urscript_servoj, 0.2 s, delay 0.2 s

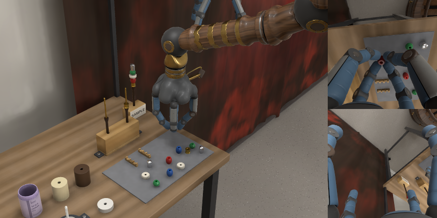R joints 16 18 -21 90 7 -107 -83, 659 -231 277, 0 0 -100, 0 100 0, 195, tips 0 -110 179, 109 0 179, 0 109 179, -109 0 179. L joints -75 35 102 72 -37 -68 29, 558 71 60, 1 0 -100, -73 -68 0, 14, tips 0 16 179, 19 0 179, 0 -17 179, -15 0 179. Torso joints 743. Camera -237 864 852, 61 -57 -55, -68 -73 0
servoj([0.2739, 0.3082, -0.3750, 1.5788, 0.1153, -1.8636, -1.4524]) # right
rq_move(0) # right
set_thumb([0.000, -0.110, 0.179]) # right
set_index([0.109, 0.000, 0.179]) # right
set_middle([0.000, 0.109, 0.179]) # right
set_ring([-0.109, 0.000, 0.179]) # right
servoj([-1.3058, 0.6158, 1.7772, 1.2522, -0.6473, -1.1846, 0.5077]) # left
rq_move(237) # left
set_thumb([0.000, 0.016, 0.179]) # left
set_index([0.019, 0.000, 0.179]) # left
set_middle([0.000, -0.017, 0.179]) # left
set_ring([-0.015, 0.000, 0.179]) # left
set_torso([0.743])

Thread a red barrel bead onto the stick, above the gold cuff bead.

servoj([0.2732, 0.3092, -0.3751, 1.5773, 0.1154, -1.8630, -1.4515]) # right
servoj([-1.2854, 0.6681, 1.7358, 1.4370, -0.6722, -1.3597, 0.4192]) # left
rq_move(255) # left
set_thumb([0.000, 0.011, 0.177]) # left
set_index([0.011, 0.000, 0.175]) # left
set_middle([0.001, -0.010, 0.176]) # left
set_ring([-0.010, 0.000, 0.177]) # left
